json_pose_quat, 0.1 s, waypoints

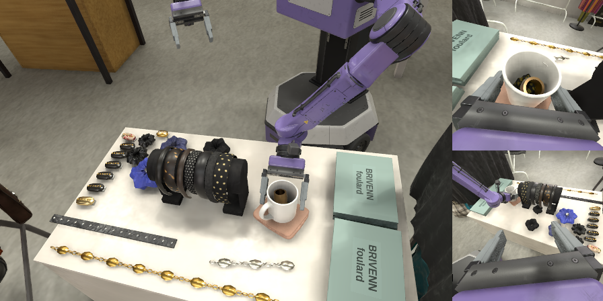R 540 -82 326, 32 75 -57, 93 -37 4, 94. L 619 408 62, 67 56 -49, 64 -77 0, 94. Camera 931 732 759, -32 -61 -73, -81 57 -12
{"right": {"position": [0.540, -0.082, 0.326], "rotation": [0.246, -0.730, -0.503, -0.392], "gripper": 0.094}, "left": {"position": [0.619, 0.408, 0.062], "rotation": [0.172, -0.812, -0.294, -0.473], "gripper": 0.094}}

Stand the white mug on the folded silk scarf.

{"left": {"position": [0.615, 0.405, 0.062], "rotation": [0.173, -0.814, -0.298, -0.468]}}
